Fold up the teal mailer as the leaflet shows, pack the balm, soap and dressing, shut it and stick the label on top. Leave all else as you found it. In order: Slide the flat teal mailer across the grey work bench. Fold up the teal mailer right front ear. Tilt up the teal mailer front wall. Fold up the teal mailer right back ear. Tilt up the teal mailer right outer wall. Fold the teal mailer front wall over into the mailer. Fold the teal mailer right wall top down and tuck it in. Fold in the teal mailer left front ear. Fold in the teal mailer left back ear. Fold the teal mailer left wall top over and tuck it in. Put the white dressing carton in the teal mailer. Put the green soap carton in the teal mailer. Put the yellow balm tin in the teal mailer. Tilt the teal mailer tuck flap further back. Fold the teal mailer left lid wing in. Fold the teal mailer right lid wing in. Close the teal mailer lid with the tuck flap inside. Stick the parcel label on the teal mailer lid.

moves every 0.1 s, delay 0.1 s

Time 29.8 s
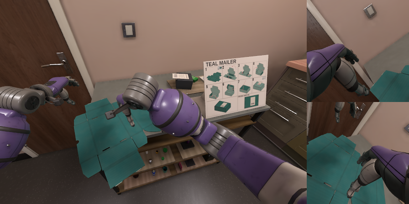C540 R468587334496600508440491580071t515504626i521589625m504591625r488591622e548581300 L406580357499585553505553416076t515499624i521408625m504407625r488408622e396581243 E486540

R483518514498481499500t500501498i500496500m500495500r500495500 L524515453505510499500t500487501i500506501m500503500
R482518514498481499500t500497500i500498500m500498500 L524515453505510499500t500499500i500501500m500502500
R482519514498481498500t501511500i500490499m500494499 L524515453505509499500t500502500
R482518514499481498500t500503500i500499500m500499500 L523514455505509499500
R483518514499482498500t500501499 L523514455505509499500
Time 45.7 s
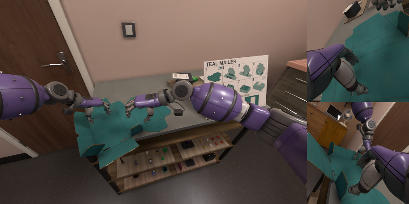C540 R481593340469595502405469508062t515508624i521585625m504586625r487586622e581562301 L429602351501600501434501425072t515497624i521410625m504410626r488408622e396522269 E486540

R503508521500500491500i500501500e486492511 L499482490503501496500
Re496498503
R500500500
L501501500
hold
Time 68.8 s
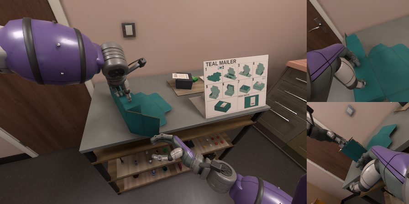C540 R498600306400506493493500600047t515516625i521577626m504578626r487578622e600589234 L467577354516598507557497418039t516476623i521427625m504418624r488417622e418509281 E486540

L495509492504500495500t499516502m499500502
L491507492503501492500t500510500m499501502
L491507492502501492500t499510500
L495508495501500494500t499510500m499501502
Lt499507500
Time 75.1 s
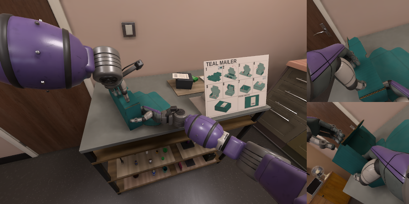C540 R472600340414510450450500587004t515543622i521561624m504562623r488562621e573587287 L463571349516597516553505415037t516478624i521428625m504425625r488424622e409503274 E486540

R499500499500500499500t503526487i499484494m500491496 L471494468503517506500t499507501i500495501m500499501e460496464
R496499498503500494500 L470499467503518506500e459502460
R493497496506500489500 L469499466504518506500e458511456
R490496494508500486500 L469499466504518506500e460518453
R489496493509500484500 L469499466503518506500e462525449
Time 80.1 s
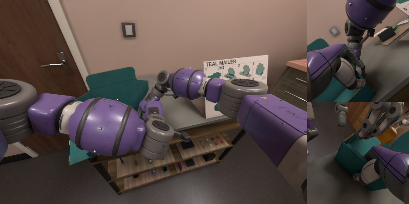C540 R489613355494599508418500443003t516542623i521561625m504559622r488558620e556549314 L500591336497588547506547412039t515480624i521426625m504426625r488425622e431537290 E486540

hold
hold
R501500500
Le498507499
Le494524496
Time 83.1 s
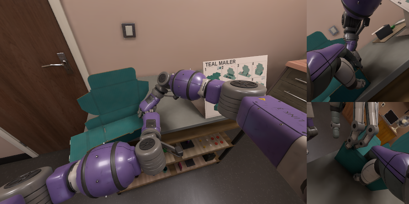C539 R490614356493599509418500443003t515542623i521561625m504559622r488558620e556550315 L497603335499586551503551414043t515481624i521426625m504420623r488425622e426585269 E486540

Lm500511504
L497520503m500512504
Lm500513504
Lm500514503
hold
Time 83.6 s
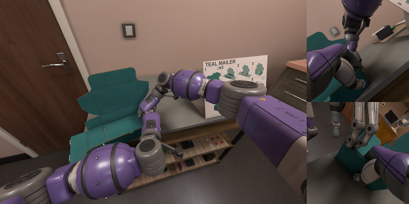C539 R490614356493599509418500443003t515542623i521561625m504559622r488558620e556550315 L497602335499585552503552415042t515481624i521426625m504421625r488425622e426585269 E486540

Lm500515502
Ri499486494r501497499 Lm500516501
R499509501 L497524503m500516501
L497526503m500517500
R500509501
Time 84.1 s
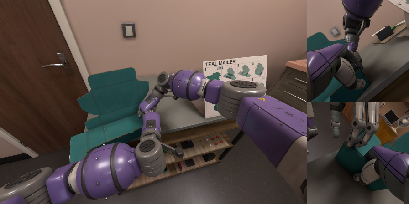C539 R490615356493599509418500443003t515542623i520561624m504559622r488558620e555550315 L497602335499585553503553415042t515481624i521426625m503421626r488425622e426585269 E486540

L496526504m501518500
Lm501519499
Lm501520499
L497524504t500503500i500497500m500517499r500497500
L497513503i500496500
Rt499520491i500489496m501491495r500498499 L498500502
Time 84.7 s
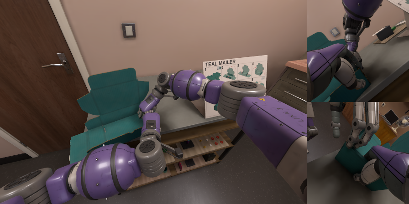C539 R490615356493599509418499443003t514542623i520561624m504559622r488558620e555550315 L497602335498585553503553415043t515482624i521425625m504422626r488424622e426585269 E486540

Rt499508497i500496499m500496498r500499500 L496485500492499499500e499489509
Rt500499500i500501500m500501500r500501500 L491473497492498499500m501513497
Rt500499500i500501500 L478475493489497498500m500496499
R500507500t500499500i500502500m500502500r500502500 L465488489485496498500m500487500
R500496500t500499500i500503501m500502500r500503500 L458497486483495497500m500486500e473492491
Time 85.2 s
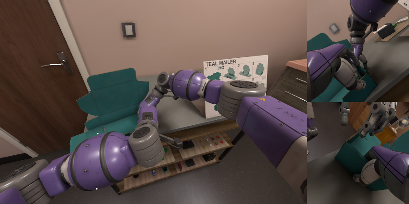C539 R489615356493599508418499443007t515539623i520561623m504560622r488559620e555550314 L490593331498592539507539408040t515483624i521422625m504434625r488422622e421580270 E486540

R500483500t500494500i500507502m500506501r500506500 L457499486483495497500m500491500
R499468500500502500500t500482500i500515501m500513502r500511501e509480502 L457499486483495498500
R499461499500504500500t500477501i500518501m500518503r500516502e511476502 L456500485482495498500
R497469497499509500500t500476501i501520500m500521502r500520501 L457501485482494498500
R495481496498515500500t500484500m500516501r500514501 L457502485483494498500
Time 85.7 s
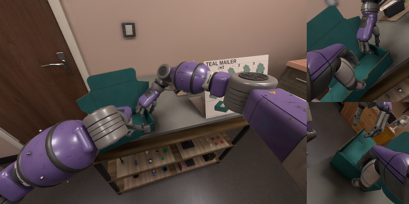C540 R489602355494599509415500447042t515521624i520578625m504576625r488573621e561541315 L468593322501600509517509402046t515484624i521422625m504423625r488422622e407576263 E486540

R494492495498518500500i501506500m500508500r499509500 L457503485483495498500
R494495495498518500500i500499500m500501500 L455504485484495498500e471484482
R493498495498518500500m500498500r500502500 L457511484487496498500e468481476
R493499495498518500500r500501500 L461519484492497499500e471488468
R494498496498517501500 L472527487496499499500
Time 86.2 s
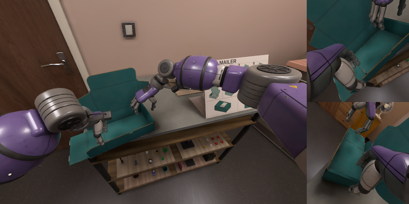C540 R486598353497600507404499473063t515509624i521586625m504587625r487585622e566539313 L447595313505599484525483405046t515484624i521422625m504423625r488422622e395570254 E486540

R494499495498518500500 L483532492
R495500496498518500500 L494532497
R494499496498518500500e504485499 L498529499
R494499495498518500500 L500518500
R493498495499518500500 L500507500
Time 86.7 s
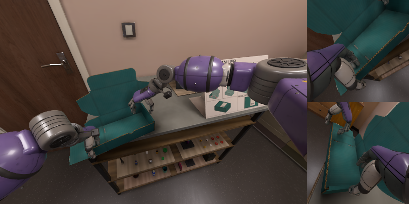C540 R483597350499600504400498509062t515508624i521585625m504586625r487586622e570532312 L438611309506598480525479405046t515484624i521422625m504423625r488422622e390573242 E486540

R494498495498518500500
R494499495498518501500
R493501495498518501500
R494504495498517500500e493488501
R495516497498514500500e490499503
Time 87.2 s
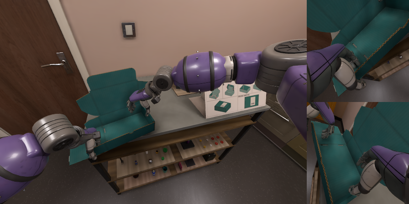C540 R479596347499600502409498541062t515508624i521585625m504586625r487586622e568524313 L438612309506598480525479405046t515484624i521422625m504423625r488422622e390573242 E486540

R497530498499509500500e490511504
R499539499e491519504
R500539500500501500500
R500532500
R500523500
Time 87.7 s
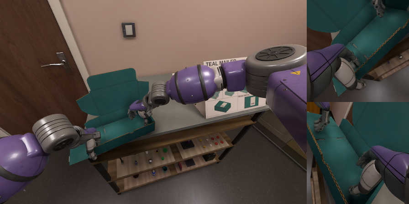C540 R478613346500600500414499551062t515508624i521585625m504586625r487586622e564533314 L439612309506598480525480405046t515484624i521422625m504423625r488422622e390573242 E486540

R500512500
Rt501501501 L500501500
R502511499t501502501
hold
Ri501501500m501501501
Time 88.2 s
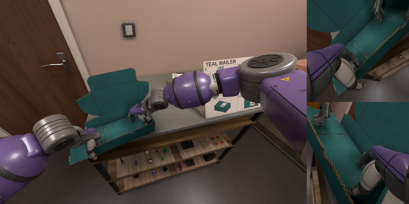C539 R478615347500600501414499551063t514507624i521585625m504585625r487586622e563534315 L439612310506598480525480405046t515484624i521422625m504423625r488422622e390573242 E486540

Rt502503501 L497505503499499500500
L494509506
L492508510
R502511499t502503501m500501501 L489504513501500501500
L490499518504503502500i500494501
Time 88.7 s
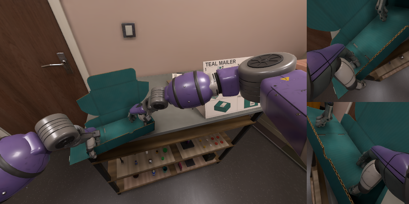C539 R478615347500600501414499551063t514508624i522586625m504586625r487586622e563534315 L436614312506598480526479406042t515484624i521428625m504425624r488422622e390574243 E486540

Ri499500500 L493493522507508502500i500493501m500497501
L499488524510512502500i500494501
Rt502504500 L503487523512513502500i500499500
Rt502501500i500499500 L508488521513513501500t501499500i500501500
Rt501504500i500497500m500499500 L512490519512513500500
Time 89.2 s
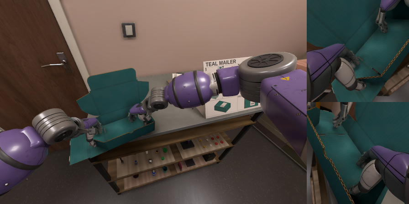C539 R478615347500600501414499551063t515507625i521586625m504585625r487586622e563534315 L436609325500600498507498400049t514485624i521421626m504422625r488422622e390572244 E486540

Rt501509500i500494500m500498500 L516492517511514500500
Ri500496500 L520494515510515499500t501498500i500501500e501500503
Rt501507500i500499500 L524495512510516499500e501500502
Rt501505500m500499500 L526496508510515498500t501497500
Rt501504500i500501500 L527497503509514498500
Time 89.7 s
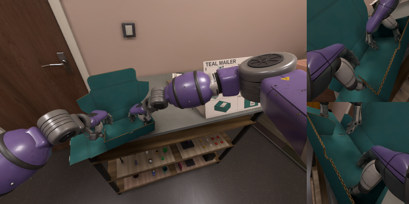C539 R478615347500600501414499551062t514507624i521582625m504585625r487586622e563534315 L447605332504598517479517404048t515485624i521422626m504422625r488422622e391573245 E486540

Rt501503500i500502500 L528499498509513497500
L527499493507511497500
Rt501502500m501500500 L521498491505508498500
L505488496505506498500
L486478503505504498500
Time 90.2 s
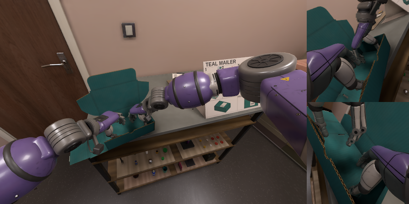C539 R478615347499600501414499551062t514507624i521582625m504585625r487586622e563534315 L458602330511595528463530412046t515483624i521422626m504422625r488422622e391574242 E486540

L468479501504502498500
L456487495502499499500t501501500
Ri500503501 L449494490t500501500
L449499488500497499500
L448503491500495499500t499501500
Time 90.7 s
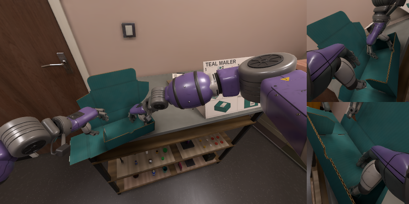C539 R478615347499600501414499551062t514507624i521582625m504585625r487586622e563534315 L436595326513594532464535413046t515483624i521422626m504422625r488422622e379562228 E486540

L449506496499494500500
L451511508499491500500e494487489
L457517519500488500500
L469522526500488500500
L484524526500490500500
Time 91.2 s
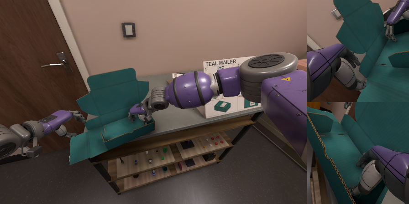C539 R478615347499600501414498551062t514507624i520582626m504585625r487586622e563534315 L413602331508594534480535408047t515484624i521422626m504422625r488422622e378558224 E486540

L500525522500493501500
L511523516500495501500
L511519507
L506515498500500500500
L504510489500503500500
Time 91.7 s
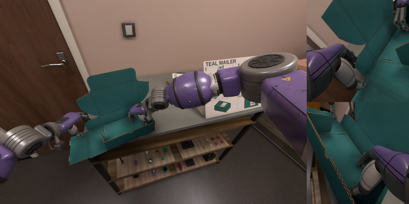C539 R478615347499600501414498551062t514507624i521582626m504585625r487586622e563534315 L415611337505594534486534407047t515484624i521422626m504422625r488422622e382567229 E486540

L504505484500505500500t501501500
L507502484499509500500t501504501
L509498486499514500500t501506501
L510497489499518500500t501507501
L509496492500519500500
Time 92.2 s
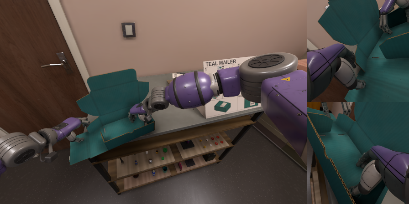C539 R478615347499600501414498551062t514507624i520582626m504585625r487586622e563534315 L419612329511594532468534412048t515484625i521422626m504422625r488422622e378560225 E486540

L509497497500519500500t500501500
L511498500500519500500t500499500
L512499502500519499500t500498500
L513500502500518499500i500501499
L515500503500519500500e507509516
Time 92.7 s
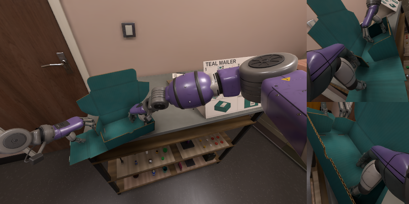C539 R478615347499600501414498551062t514507624i520582626m504585625r487586622e563534315 L424610328521594527443534425048t515485625i521423626m504422625r488422622e378558229 E486540

L516500504500519500500e508509519
L515500505500519500500i500499500e510509521
L517501506500518500500e511510523
L520500510500516500500i500499501e513508526
L523501514500513500500r500499500
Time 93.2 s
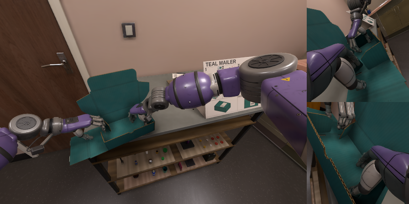C539 R478615347499600501414498551062t514507624i520582626m504585625r487586622e563534315 L434610330529594518420534451047t515484625i521423625m504422625r488423622e384564242 E486540

L520500519500508500500
L514502520r500498500
L508501515
hold
Lr499499500
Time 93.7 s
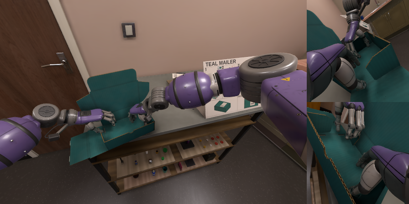C539 R478615347499600501414498551062t514507624i520582626m504585625r487586622e563534315 L441610337530594516417534457047t515484625i521422626m504422625r488422621e390566251 E486540

hold
hold
hold
hold
L499501502
hold
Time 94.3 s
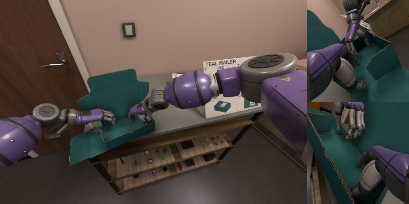C539 R478615347499600501414498551062t514507624i520582626m504585625r487586622e563534315 L441611337530594516417534456047t515484625i521422626m504422625r487421621e390566251 E486540

L499501501
L499501501
hold
Lr500501501
L499498499
L496490494r501501500
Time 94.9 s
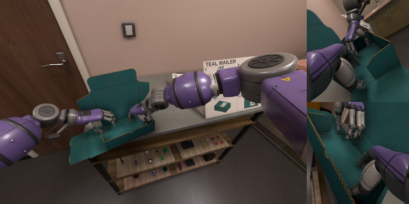C539 R478615347499600501414498551062t514507624i520582626m505585625r487586622e563534315 L441610337530594516417534456047t515484625i521422626m504422625r487421622e390566251 E486540

L490480488
L481473482501500498500
L474474476502500495500
L469485468504499491500e481492459
L468497463506498488500e484496452
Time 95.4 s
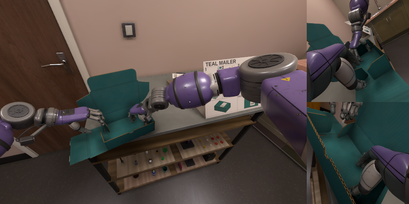C539 R478615347499600501414498551062t514507624i520582626m505585625r487586622e563534315 L431599326536591520420541457047t515484625i521422626m504422625r488422622e381561237 E486540

L467505460508497485500r499500500e489500449
L468509460508497484500e494502452
L470511461508497485500e499506458
L472517463509498485500e506517464
L479529473509499485500e517535478
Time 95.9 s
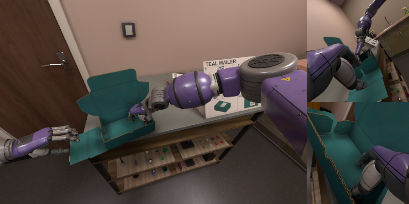C539 R478615347499600501414498551062t514507624i520582626m504585625r487586622e563534315 L416602305557574535436567462047t515484625i521422626m504422625r487422622e379563213 E486540

L487540482507499486500e525548492
L495540491504500490500e526545502
L500531497502500495500e520531507
L502518501501500498500
hold
